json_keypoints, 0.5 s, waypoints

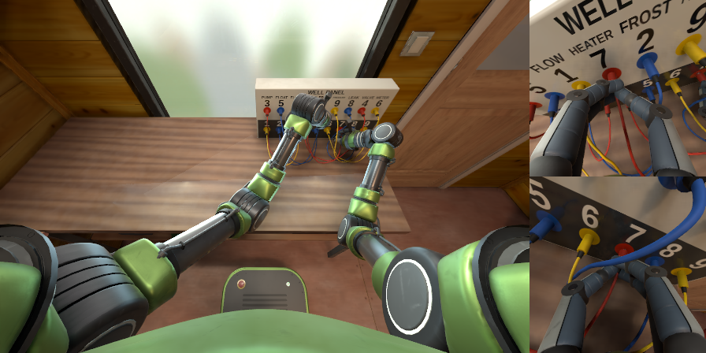R 717 -354 67, 84 0 -55, 25 -89 38, 0, tips 0 -8 145, 12 -1 144, -12 6 147. L 720 -189 172, 84 0 -55, -25 -89 -38, 0, tips 0 4 143, 12 -1 144, -12 -8 148. Base. Head 0 56. Camera 101 -2 639, 56 0 -83, 0 -100 0
{"right": {"points": [617.1, -353.9, 132.8, 714.9, -345.1, 63.2, 719.8, -362.9, 70.7], "thumb": [0.0, -8.2, 145.1], "index": [11.5, -0.6, 144.5], "middle": [-11.5, 6.0, 146.6]}, "left": {"points": [619.5, -189.0, 237.3, 717.5, -197.5, 167.8, 722.5, -179.7, 175.5], "thumb": [0.0, 4.2, 143.4], "index": [11.5, -0.7, 143.6], "middle": [-11.5, -8.4, 147.5]}, "base": [0.0, 0.0, 0.000], "head": [0.001, 0.980]}

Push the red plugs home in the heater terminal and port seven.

{"right": {"points": [627.2, -353.4, 133.6, 725.5, -344.3, 64.7, 730.5, -362.1, 72.3], "thumb": [0.0, 15.7, 132.1], "index": [11.5, -13.2, 137.4], "middle": [-11.5, -13.7, 137.2]}, "left": {"points": [627.4, -188.7, 238.5, 725.7, -197.8, 169.5, 730.7, -180.0, 177.1], "thumb": [0.0, -15.4, 132.4], "index": [11.5, 10.8, 137.7], "middle": [-11.5, 12.3, 137.9]}, "base": [-0.7, 0.0, -0.001]}
